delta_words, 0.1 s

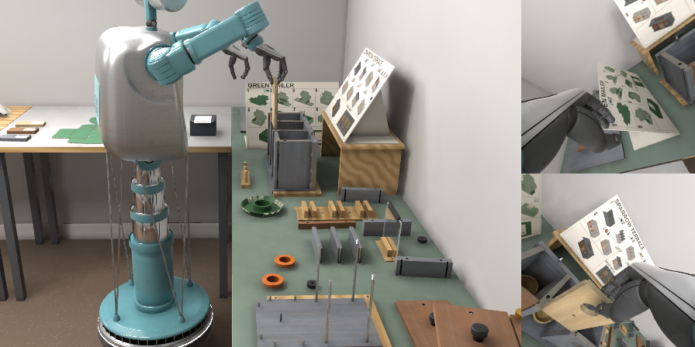R 62 426 2053, 10 96 -25, 99 -11 -2, 6, tips 16 34 125, 25 54 126, 7 56 125. L -86 486 2421, 0 100 0, -94 0 -34, 22, tips 15 -28 125, 21 -65 126, 4 -65 126. Base. Camera 788, 1 36 93, 100 -2 0

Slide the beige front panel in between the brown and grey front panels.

R left 1 down 1 near 7 tipaway 2 close 6t501529488i495487495m498487493 L right 0 close 1t500501500i500500500m500500500 B500500500
